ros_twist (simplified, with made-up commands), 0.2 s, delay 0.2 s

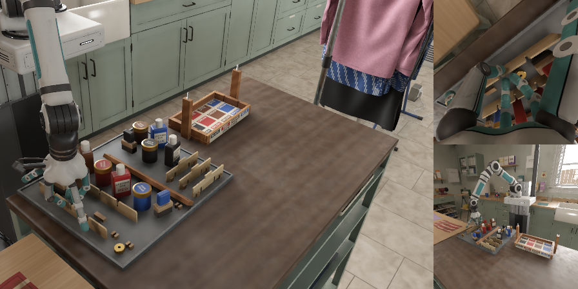R 506 -250 934, -9 0 -100, 3 100 0, 14, tips 0 -15 147, 113 -37 129, 9 12 146, -9 12 146, -112 -37 130. Base. Camera 1215 -725 1683, -43 70 -57, 82 57 9

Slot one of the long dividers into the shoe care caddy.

twist: {linear: {x: 0.001, y: 0.000, z: -0.032}, angular: {x: 0.00, y: 0.00, z: 0.00}}
gripper: {position: 0.007}
thumb: {thumb_x: 0.000, thumb_y: 0.026, thumb_z: 0.000}
index: {index_x: 0.000, index_y: 0.000, index_z: 0.000}
middle: {middle_x: -0.016, middle_y: -0.022, middle_z: -0.001}
ring: {ring_x: 0.016, ring_y: -0.022, ring_z: -0.001}
little: {little_x: 0.000, little_y: 0.000, little_z: 0.000}
cmd_vel: {linear: {x: 0.000, y: 0.000}, angular: {z: 0.00}}
